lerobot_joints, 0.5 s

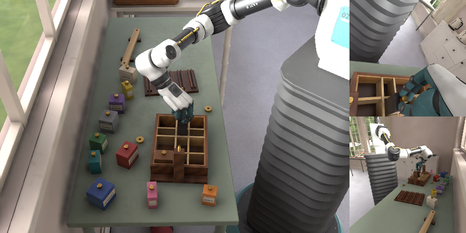R joints -1 54 102 95 -92 -83, 323 -359 129, -1 6 -100, -11 99 6, 8, tips 16 34 124, 24 57 126, 7 56 125, -10 41 60, -22 40 55. Torso joints 427. Base. Camera 1028 226 1030, -54 -47 -70, -66 75 0
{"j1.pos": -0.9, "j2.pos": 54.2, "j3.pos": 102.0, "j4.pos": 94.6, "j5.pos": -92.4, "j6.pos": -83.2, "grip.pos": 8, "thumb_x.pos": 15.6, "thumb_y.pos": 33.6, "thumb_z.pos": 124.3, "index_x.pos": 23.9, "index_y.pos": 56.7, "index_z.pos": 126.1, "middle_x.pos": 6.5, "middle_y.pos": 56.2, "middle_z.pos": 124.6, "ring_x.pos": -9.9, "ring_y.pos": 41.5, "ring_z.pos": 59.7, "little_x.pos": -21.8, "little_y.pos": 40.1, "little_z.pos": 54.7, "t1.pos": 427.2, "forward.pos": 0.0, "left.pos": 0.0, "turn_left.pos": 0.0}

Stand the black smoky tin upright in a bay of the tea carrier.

{"j1.pos": -0.3, "j2.pos": 50.1, "j3.pos": 99.0, "j4.pos": 90.6, "j5.pos": -93.8, "j6.pos": -85.8, "grip.pos": 0, "thumb_x.pos": 16.7, "thumb_y.pos": 38.7, "thumb_z.pos": 122.6, "index_x.pos": 22.7, "index_y.pos": 51.2, "index_z.pos": 123.9, "middle_x.pos": 6.0, "middle_y.pos": 55.6, "middle_z.pos": 124.9, "ring_x.pos": -10.0, "ring_y.pos": 41.6, "ring_z.pos": 59.6, "little_x.pos": -21.3, "little_y.pos": 40.0, "little_z.pos": 54.0, "t1.pos": 427.2, "forward.pos": 0.1, "left.pos": 0.0, "turn_left.pos": 0.0}
